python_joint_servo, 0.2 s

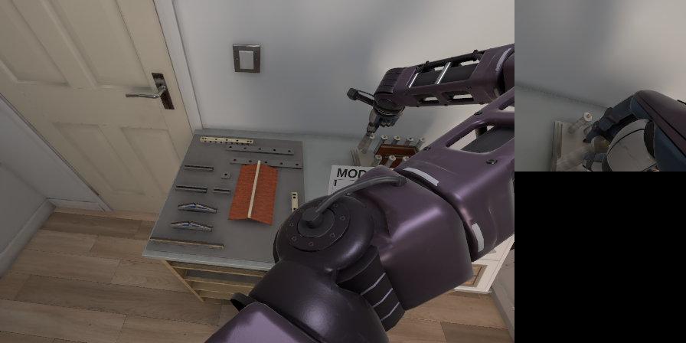R joints 53 131 -92 104 63 -45 93, 101 -659 200, 3 0 -100, -8 -100 -1, 9, tips 12 28 105, 20 49 105, 5 50 105, -8 34 53, -18 33 48. Torso joints 749. Base. Head -56 50. Camera 91 -68 616, 36 -53 -77, -83 -56 0
arm.servo_j([0.917, 2.288, -1.607, 1.809, 1.093, -0.780, 1.615])
arm.gripper.move(0.009)
arm.move_thumb(0.012, 0.028, 0.105)
arm.move_index(0.020, 0.049, 0.105)
arm.move_middle(0.005, 0.050, 0.105)
arm.move_ring(-0.008, 0.034, 0.053)
arm.move_little(-0.018, 0.033, 0.048)
torso.move(0.749)
base.move(0.000, 0.000, 0.000)
head.move(-0.981, 0.877)

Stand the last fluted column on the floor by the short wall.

arm.servo_j([0.921, 2.351, -1.671, 1.723, 1.171, -0.727, 1.531])
arm.gripper.move(0.000)
arm.move_thumb(0.012, 0.032, 0.104)
arm.move_index(0.019, 0.047, 0.105)
arm.move_middle(0.005, 0.047, 0.104)
arm.move_ring(-0.008, 0.034, 0.052)
torso.move(0.748)
head.move(-0.978, 0.876)
